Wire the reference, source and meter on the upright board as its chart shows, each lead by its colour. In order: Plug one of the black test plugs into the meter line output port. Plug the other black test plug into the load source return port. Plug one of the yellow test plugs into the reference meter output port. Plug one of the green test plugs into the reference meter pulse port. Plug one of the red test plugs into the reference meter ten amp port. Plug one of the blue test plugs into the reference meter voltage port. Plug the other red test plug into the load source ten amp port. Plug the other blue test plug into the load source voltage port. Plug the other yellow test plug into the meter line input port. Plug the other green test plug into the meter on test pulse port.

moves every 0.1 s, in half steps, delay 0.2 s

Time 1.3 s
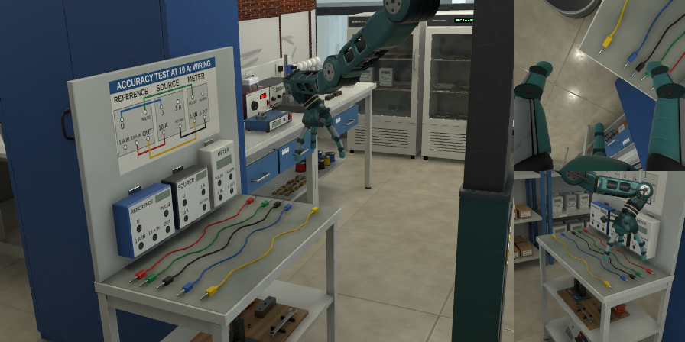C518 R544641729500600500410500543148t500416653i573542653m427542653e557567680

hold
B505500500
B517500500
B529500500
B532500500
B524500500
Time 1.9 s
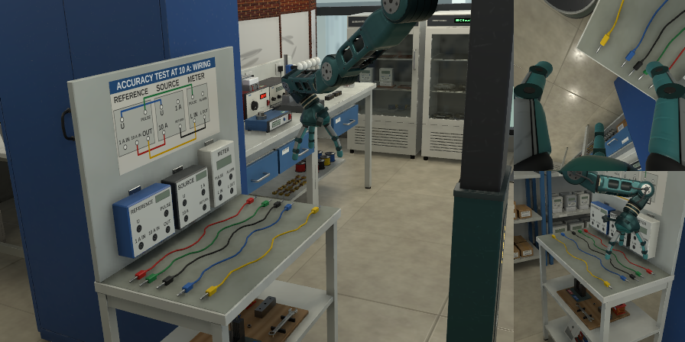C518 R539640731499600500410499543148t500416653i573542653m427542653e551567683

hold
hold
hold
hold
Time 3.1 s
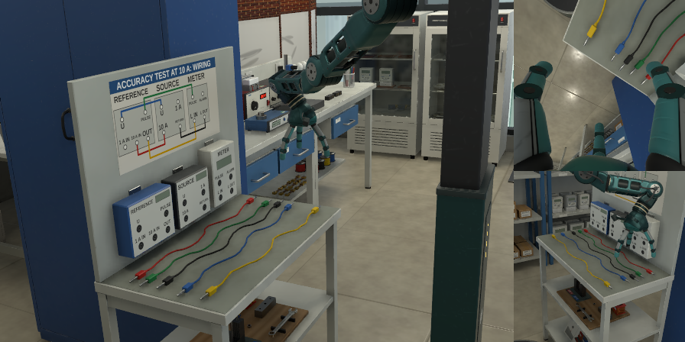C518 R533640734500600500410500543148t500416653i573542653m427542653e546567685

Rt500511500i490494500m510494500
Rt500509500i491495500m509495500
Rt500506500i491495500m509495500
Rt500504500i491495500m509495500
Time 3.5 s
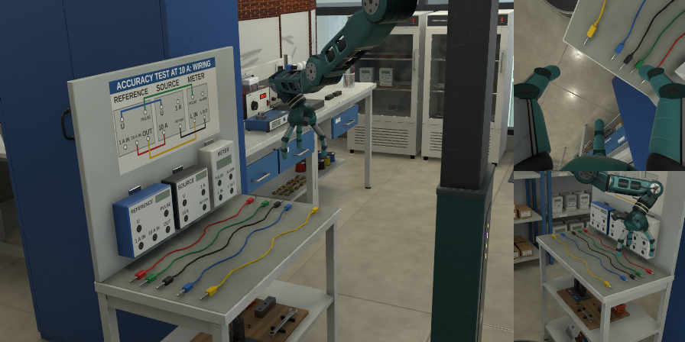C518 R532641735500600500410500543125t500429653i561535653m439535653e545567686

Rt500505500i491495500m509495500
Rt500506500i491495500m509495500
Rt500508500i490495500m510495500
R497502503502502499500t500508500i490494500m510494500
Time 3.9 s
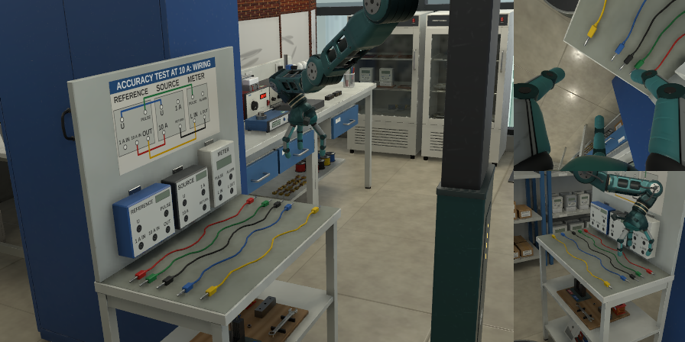C518 R532640735500600500410500543104t500436653i551529653m449529653e545567686

R496504508508504499500t500508500i490494500m510494500
R493504511515508499500t500508500i490494500m510494500
R490506514519510500500t500508500i490494500m510494500
R486508520525514500500t500508500i489494500m511494500
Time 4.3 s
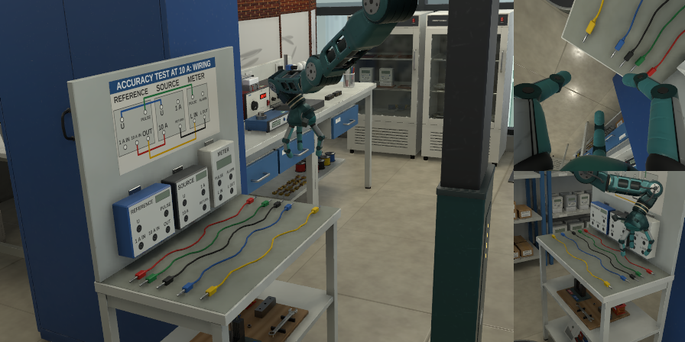C518 R531641737501600506411498546080t500446653i539523653m461523653e545568685

R483508525530518500500t500511500i489494500m511494500
R480506528534520501500t500512500i489493500m511493500
R480504528539524503500t500512500i490494500m510494500
R478498529544528506500t500513499i495497499m505497499
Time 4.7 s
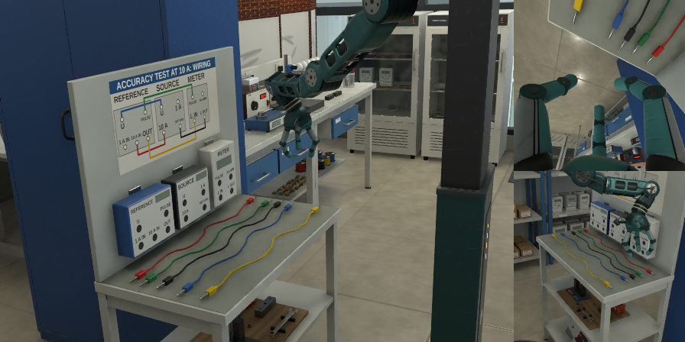C518 R528643742503596527418487556053t500458653i527516653m473516653e544571681

R478494527545530507500t500513499i496498499m504498499
R476488523546532511500t500510500
R477482519550536516500t500505498i489494496m511494496
R479478514552538520500t500501500i499499500m501499500
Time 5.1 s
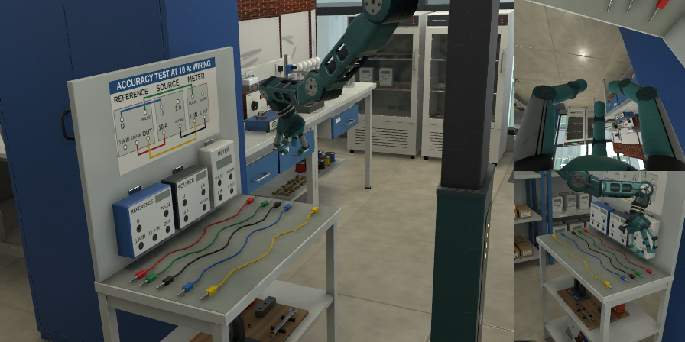C518 R523641749508582557433462564034t500473652i521512652m479512652e543577674

R483474506551540524500t500502500i499499500m501499500
R486470496549542529500t500512496i490494495m510494495
R487470488546544533500t500500501i503501501m497501501
R491470480545544537500t500501500i499500500m501500500
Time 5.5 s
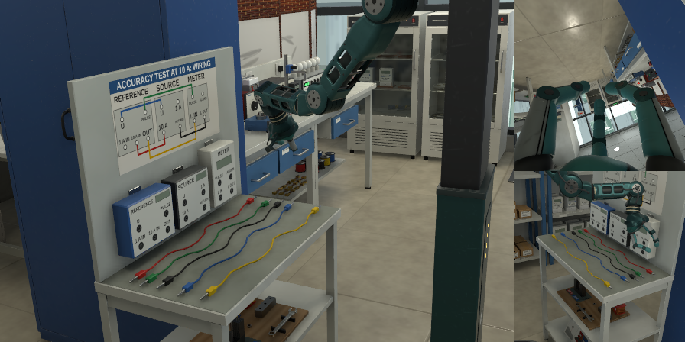C518 R519634751517557580463428559023t500477651i516509651m484509651e544585665

R494472470543544542500t500496503i508504504m492504504
R496476463538544546500
R498480458534542547500
R501484455530540549500
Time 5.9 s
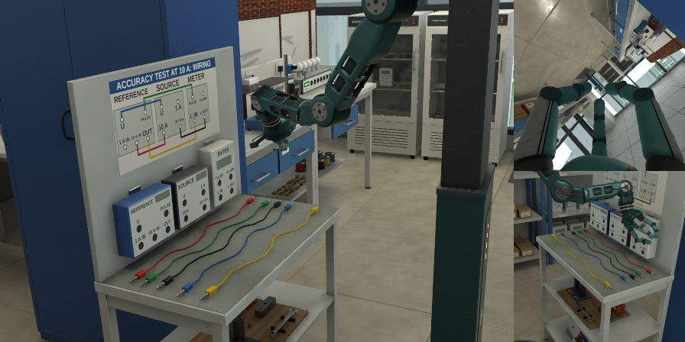C518 R518628746531538587506408538026t500477652i518510652m482510652e547591655

R500488453526538550500
R500492451522536550500
R498496452517532549500
R497500455514530546500
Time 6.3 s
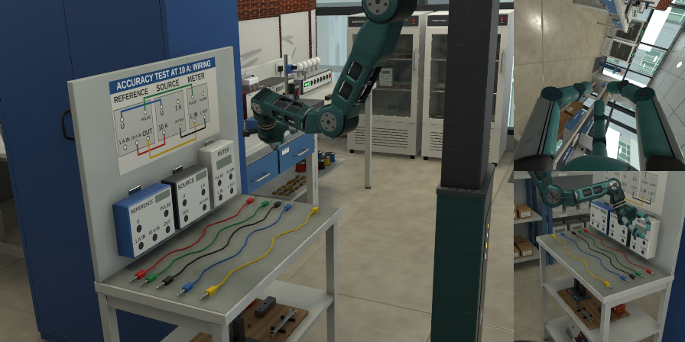C518 R518625735543535583548413512028t500477653i519511653m481511653e551596646

R497502455512526545500
R496502459508522542500
R496502463505520538500
R493502468503516533500
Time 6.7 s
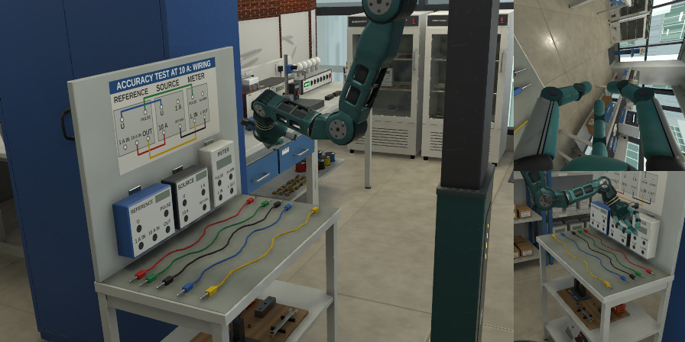C518 R517625725546544578575435492028t500477653i519511653m481511653e556599640

R493504473502514529500
R495502479500512523500
R496502482500508517500
R496502489501504510500
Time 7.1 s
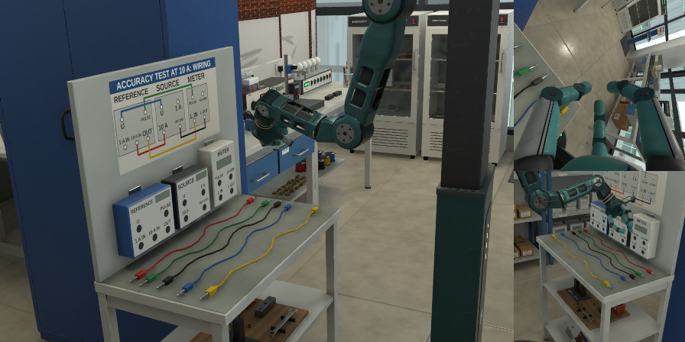C518 R515626719543553573587454482028t500477653i519511653m481511653e559600636

hold
hold
R500500500500500500500
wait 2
R500502500
R500510500e500510500
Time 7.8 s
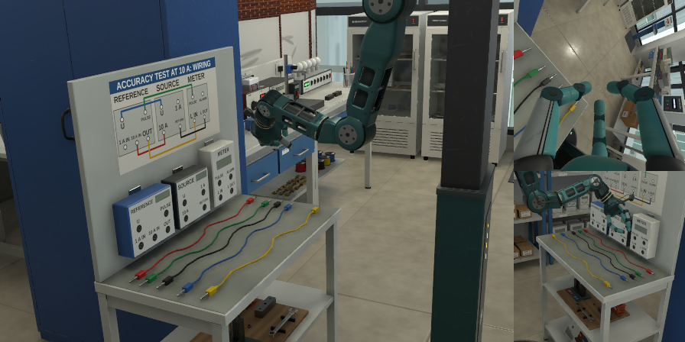C518 R515626717542554573589458480028t500477653i519511653m481511653e559601635

R500522500e500524500
R500534500e500536500
R500542500e502540499
R500552500e502542499
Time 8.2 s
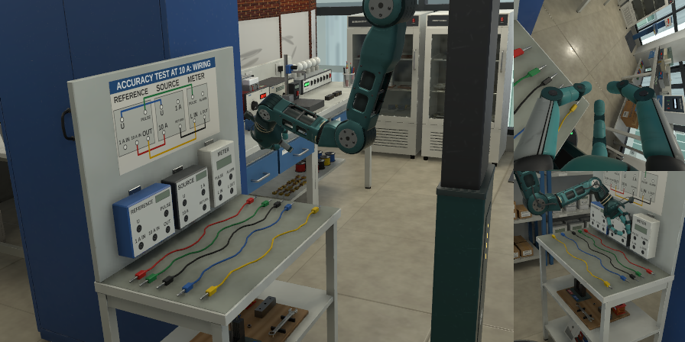C518 R515631717542554573589458480028t500477653i519511653m481511653e560605635

R500550500e502542499
R500544500e502542499
R500540500e500540500
R500538500e500540500
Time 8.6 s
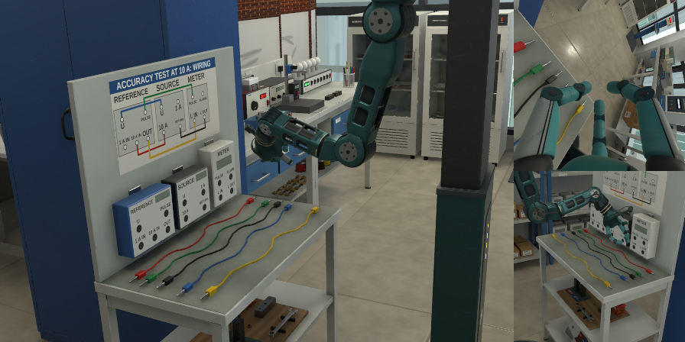C518 R515642717542554573588458480028t500477653i519511653m481511653e560615635

R500538500e500540500
R500538500e500540500
R500540500e500540500
R500540500e500540500
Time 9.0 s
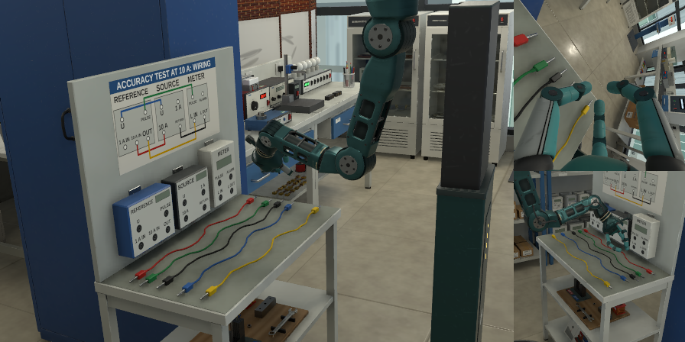C518 R515650717542554573588458480028t500477653i519511653m481511653e560623635

R500538500e500540500
R500538500e500540500
R500540500e500540500
R500540500e500540500
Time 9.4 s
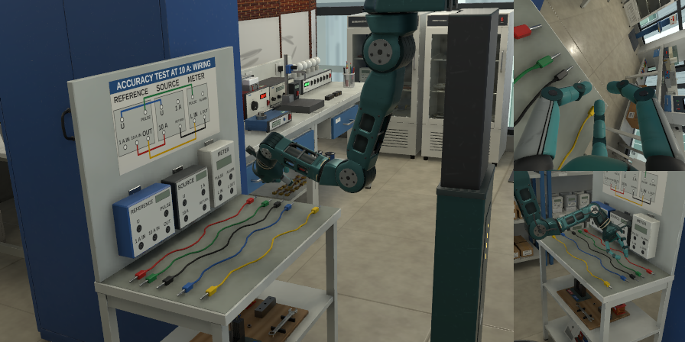C518 R515659717542554573588458480028t500477653i519511653m481511653e560632635

R500538500e500540500
R500530500e498540501
R500518500e498530501
hold
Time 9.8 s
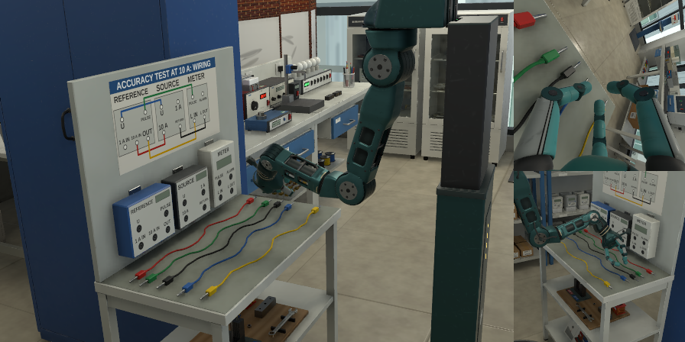C518 R515667717542554573588458480028t500477653i519511653m481511653e560641635

hold
hold
hold
R484516510
